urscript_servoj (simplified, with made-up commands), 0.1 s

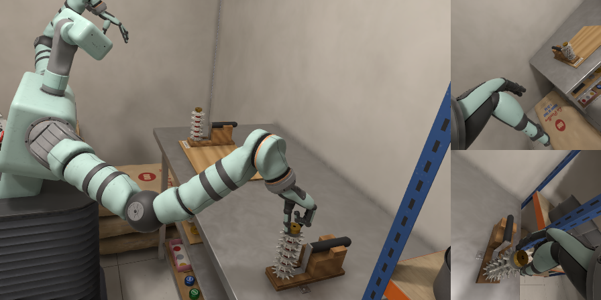R joints 62 67 16 67 74 -117 49, 598 -606 162, 0 0 -100, 86 -51 0, 8, tips -3 25 105, 28 53 105, 5 37 59. L joints -61 95 134 100 158 -134 67, 330 453 374, 0 0 -100, -100 0 0, 81, tips 13 10 103, 18 -89 104, 3 -89 105. Torso joints 117. Base. Camera 175 -1086 619, 39 82 -43, 92 -38 11
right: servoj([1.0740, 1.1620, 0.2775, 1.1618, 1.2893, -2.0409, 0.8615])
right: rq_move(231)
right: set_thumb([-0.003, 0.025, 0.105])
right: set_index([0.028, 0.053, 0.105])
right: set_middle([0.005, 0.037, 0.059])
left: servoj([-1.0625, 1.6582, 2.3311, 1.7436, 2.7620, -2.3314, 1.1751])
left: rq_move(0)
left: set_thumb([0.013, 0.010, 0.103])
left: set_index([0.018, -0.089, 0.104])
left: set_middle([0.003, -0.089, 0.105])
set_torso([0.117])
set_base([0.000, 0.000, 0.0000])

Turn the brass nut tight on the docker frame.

right: rq_move(255)
right: set_thumb([0.006, 0.037, 0.104])
right: set_index([0.021, 0.042, 0.102])
right: set_middle([0.005, 0.037, 0.058])
set_base([0.000, 0.000, 0.0005])
